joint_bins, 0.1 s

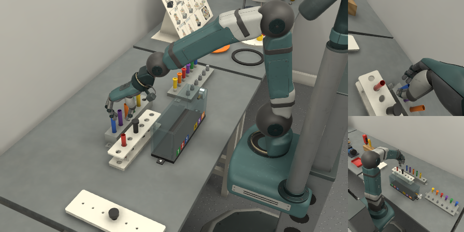R joints -19 3 121 16 0, 523 176 145, 5 1 -100, 94 33 6, 28, tips 15 26 124, 21 68 125, 4 68 125. Torso joints 472. Base. Camera -54 1016 938, 33 -72 -62, -90 -43 2

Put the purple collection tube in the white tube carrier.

136 134 125 126 129 71 128 128 128 128 128 128 128 128 128 128 128 128 128
